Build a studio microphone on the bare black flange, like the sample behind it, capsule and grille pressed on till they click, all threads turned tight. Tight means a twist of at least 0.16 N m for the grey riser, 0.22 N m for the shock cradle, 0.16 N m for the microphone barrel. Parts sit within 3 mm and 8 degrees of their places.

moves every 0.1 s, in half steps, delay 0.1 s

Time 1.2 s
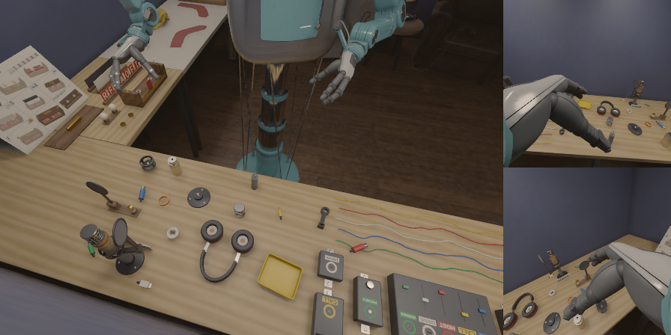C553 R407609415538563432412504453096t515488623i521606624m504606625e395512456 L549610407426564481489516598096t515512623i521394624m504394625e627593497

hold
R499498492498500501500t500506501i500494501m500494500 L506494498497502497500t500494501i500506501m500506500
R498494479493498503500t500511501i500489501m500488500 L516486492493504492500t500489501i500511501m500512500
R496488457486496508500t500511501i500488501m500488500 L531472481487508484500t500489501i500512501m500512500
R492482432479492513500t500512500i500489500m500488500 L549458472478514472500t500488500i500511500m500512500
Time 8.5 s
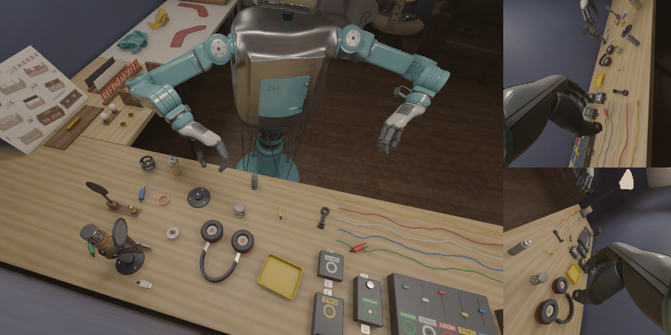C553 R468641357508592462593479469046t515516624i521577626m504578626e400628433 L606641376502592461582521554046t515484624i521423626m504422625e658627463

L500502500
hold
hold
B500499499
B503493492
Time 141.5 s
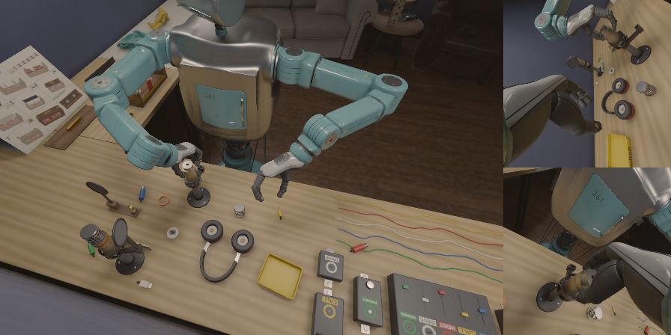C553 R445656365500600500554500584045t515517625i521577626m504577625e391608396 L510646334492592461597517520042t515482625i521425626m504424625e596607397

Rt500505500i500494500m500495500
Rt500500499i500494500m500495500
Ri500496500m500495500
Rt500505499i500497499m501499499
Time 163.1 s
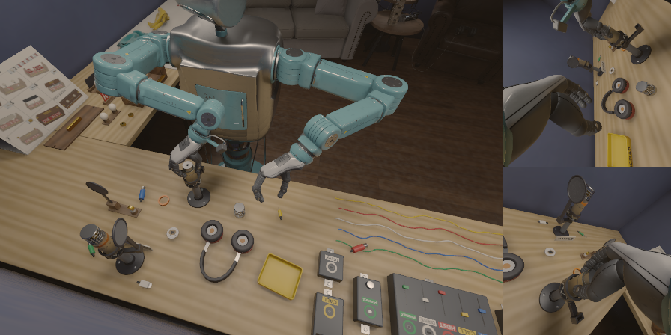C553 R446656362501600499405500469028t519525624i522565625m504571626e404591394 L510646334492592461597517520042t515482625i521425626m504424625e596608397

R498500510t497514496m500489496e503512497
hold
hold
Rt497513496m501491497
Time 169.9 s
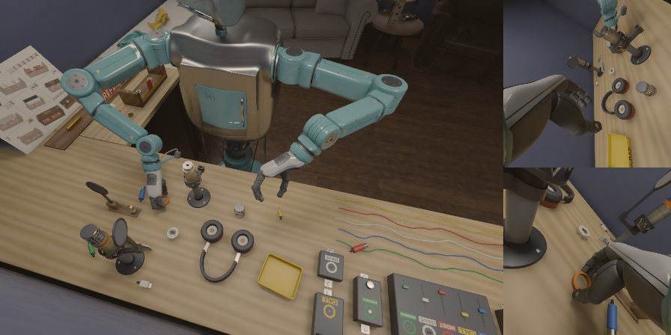C553 R413700360500600500498500400037t515518624i521570625m504570625e358617418 L510646334492592461597517520042t515482625i521425626m504424625e596608397

R499484501
R500470500e496476501
R500464500
R500472500
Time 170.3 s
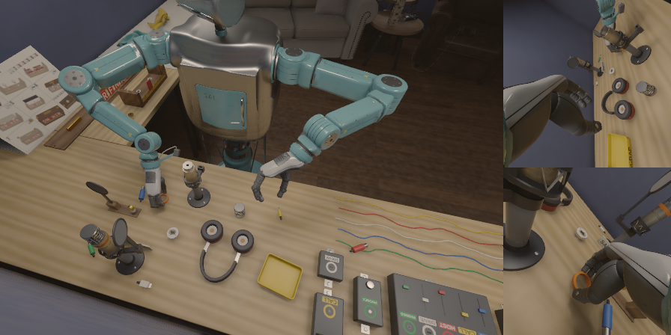C553 R413696360500600500498500400036t515518624i521570625m504570625e357615419 L510646334492592461597517520042t515482625i521425626m504424625e596608397

R500486500
R500496500
hold
hold
R500486500
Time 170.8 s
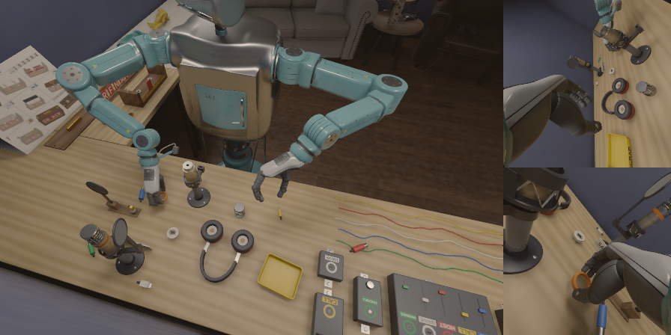C553 R413693360500600500498500400036t515518624i521570625m504570625e357612419 L510646334492592461597517520042t515482625i521425626m504424625e596608397

R500468500
R500438500
R500412500e490440513
R500390500e491430517
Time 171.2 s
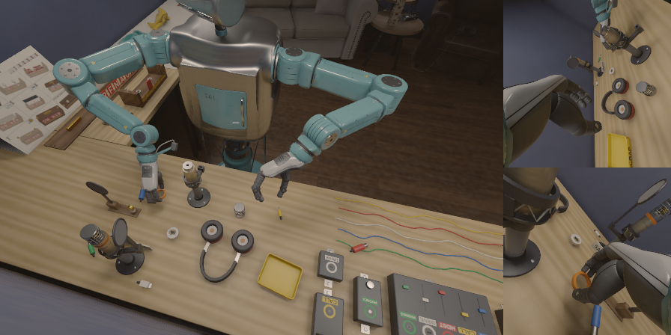C553 R413686360500600500498500400036t515518624i521570625m504570625e356609420 L510646334492592461597517520042t515482625i521425626m504424625e596608397

R503378500e494428520
R511374500500494500500e498426521 Le500494500
R523378503501486501500e505430517 Le500490500
R544392505501476501500e513440507
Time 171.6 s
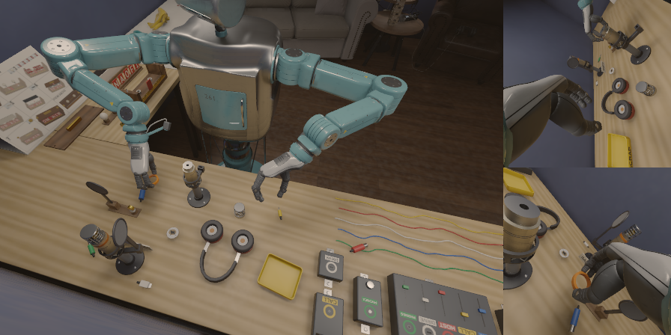C553 R413662360500600500499500400036t515518624i521570625m504570625e354593424 L510646334492592461597516520042t515482625i521425626m504424625e596608397

R564414508500464500500e521452496
R586442508500452500500
R600468511500444500500
R600492511500444500500
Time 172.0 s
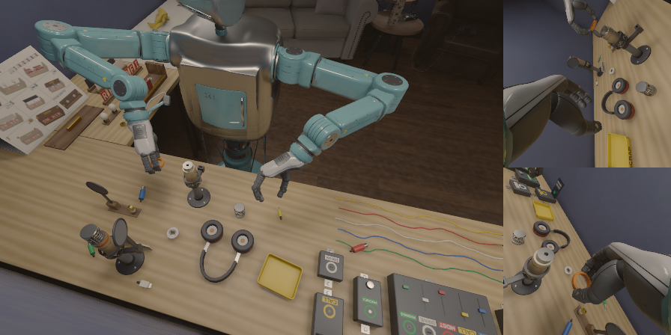C553 R426643362499600500524500403036t515518624i521570625m504570625e358583424 L510646334492592461597516520042t515482625i521425626m504424625e596607397

R588508509500450500500
R562518506500464500500
R537522503501480499500
R516520502501492499500
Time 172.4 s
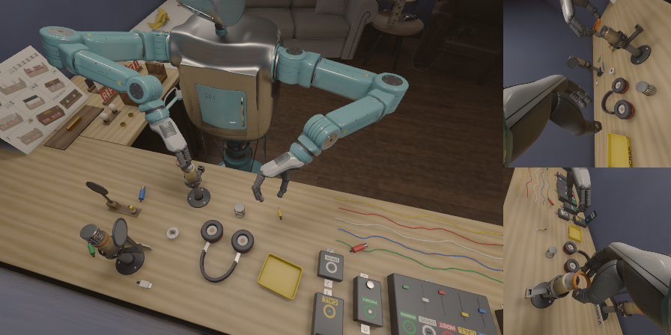C553 R444643364499600500556500417036t515518624i521570625m504570625e366584415 L510646334492592461597516520042t515482625i521425626m504424625e596607397

R504516501e504502496
R500508500
hold
hold
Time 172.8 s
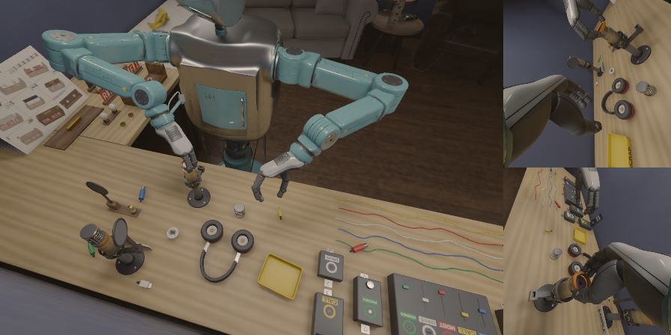C553 R447646364499600500559501420036t515518624i521570625m504570625e367585414 L510646334492592461597516520042t515482625i521425626m504424625e596607397

R499500499
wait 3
R500508500
R500514500
hold
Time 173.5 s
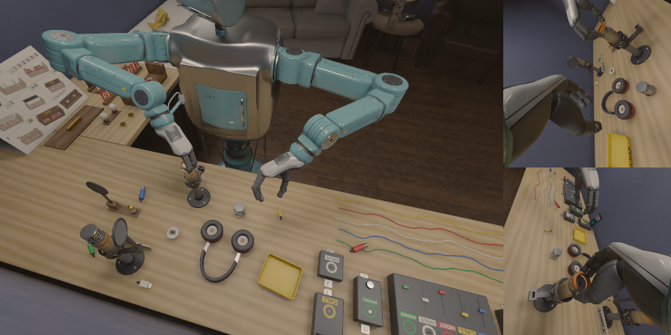C553 R446647364499600500559501419036t515518624i521570625m504570625e367585413 L510646334492592461597517520042t515482625i521425626m504424625e596607397

R500504500
hold
hold
R500504500
R500508500
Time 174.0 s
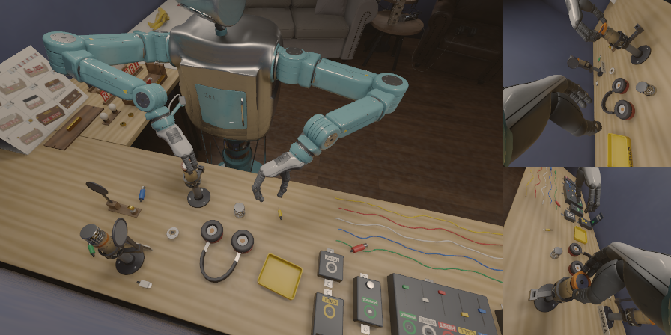C553 R446648364499600500559501419036t515518624i521570625m504570625e367586413 L510646334492592461597517520042t515482625i521425626m504424625e596607397

R500512500
R500510500
R500506500
hold
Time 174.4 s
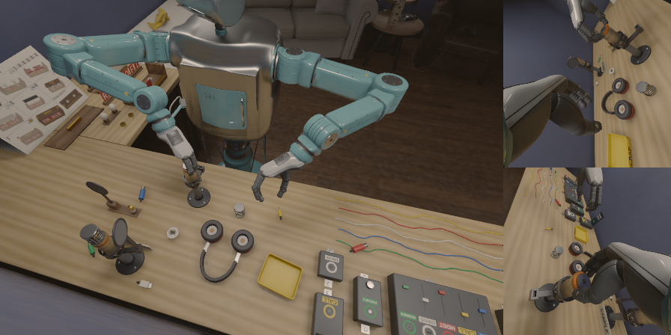C553 R446650364499600500559501419036t515518624i521570625m504570625e367587413 L510646334492592461597517520042t515482625i521425626m504424625e596607397

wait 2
Rt500504500i500498500m500498500
Rt500499500i500499500m500499500
Ri500501500m500501500
Rt500499500i500502500m500502500
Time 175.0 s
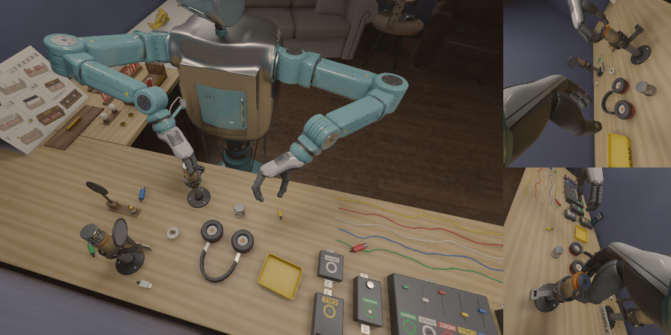C553 R447651364499600500559501419038t515517625i522570625m504570625e367587413 L510646334492592461597517520042t515482625i521425626m504424625e596607397

Rt500498500i500503500m500503500
Rt500497500i500503500m500503500
Rt500497500i500507500m500507500
Rt500499500
Rt500501500
hold
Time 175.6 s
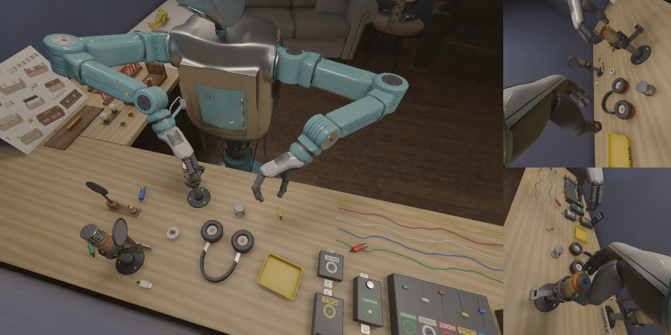C553 R446651364499600500559501419049t515513625i522577625m504577626e367587413 L510646334492592461597517520042t515482625i521425626m504424625e596607397

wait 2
R497492500t500498500i499502500m500502500
R493482499499502501500
R477476494499508501500m500502500
R458476488500518500500i500501500
